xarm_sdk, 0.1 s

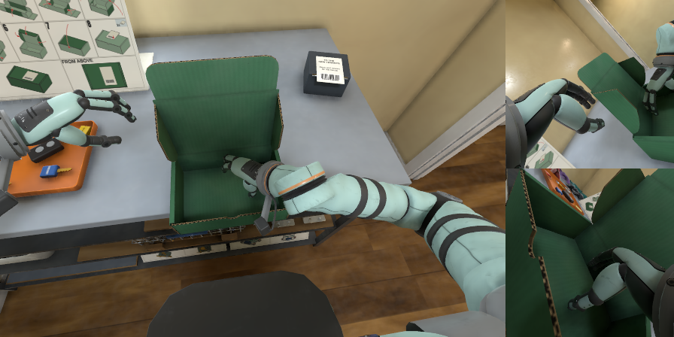R 392 -20 846, 19 15 -97, 75 61 24, 70, tips 13 -2 104, 17 80 106, 4 80 105. L 420 160 1022, 31 -50 -81, -52 62 -59, 31, tips 12 -17 104, 18 -61 106, 4 -61 106. Base. Head -8 50. Camera 159 -10 1303, 49 -9 -86, -14 -99 3
right.set_servo_cartesian([391.8, -20.2, 846.3, 165.9, 0.3, 128.9])
right.set_gripper_position(737)
right.move_thumb(12.6, -2.2, 104.3)
right.move_index(17.3, 80.1, 105.6)
right.move_middle(3.6, 80.3, 105.3)
left.set_servo_cartesian([420.3, 160.3, 1022.2, -143.9, -4.1, -142.9])
left.set_gripper_position(327)
left.move_thumb(12.2, -17.4, 104.4)
left.move_index(17.9, -61.1, 105.6)
left.move_middle(3.7, -60.9, 105.7)
base.move(0.0, 0.0, 0.0)
head.move(-8.0, 49.5)

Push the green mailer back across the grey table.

right.set_servo_cartesian([416.7, -20.7, 846.4, 164.3, 0.1, 125.9])
right.move_thumb(12.7, -1.6, 104.4)
right.move_index(17.2, 79.4, 105.6)
left.set_servo_cartesian([435.2, 161.2, 1048.7, -147.6, -5.2, -134.5])
left.set_gripper_position(317)
left.move_thumb(12.9, -18.4, 105.0)
left.move_index(17.4, -60.8, 105.7)
left.move_middle(3.7, -60.4, 105.5)
base.move(-0.1, 0.0, 0.0)
